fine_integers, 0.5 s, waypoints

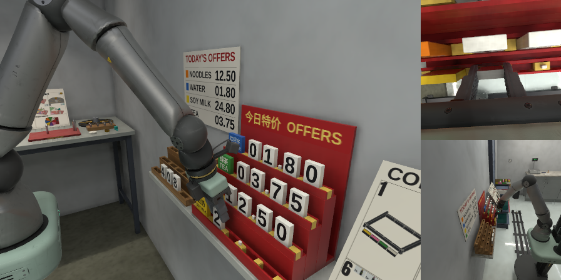R 483 -233 64, 34 0 -94, 1 -100 0, 35. Base. Camera 184 -683 408, 50 82 -28, 85 -52 0
48300,-23267,6400,-30914,-123,-5449,3493,0,0,0

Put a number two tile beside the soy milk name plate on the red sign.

48300,-23268,6301,-30919,-128,-5429,4993,1,13,0
